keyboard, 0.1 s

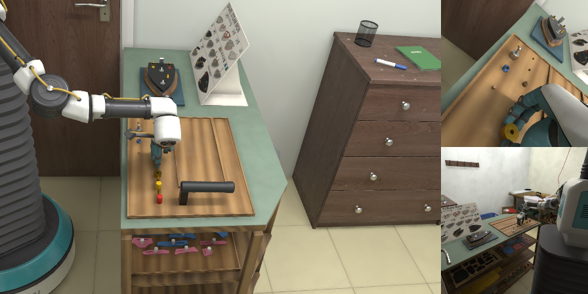R -77 956 1124, 0 100 0, -15 0 99, 17, tips 15 29 124, 24 61 125, 6 61 125, -9 41 58, -21 40 53. Base. Camera 979, 8 61 79, 99 -13 0

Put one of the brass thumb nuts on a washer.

> r5 x14
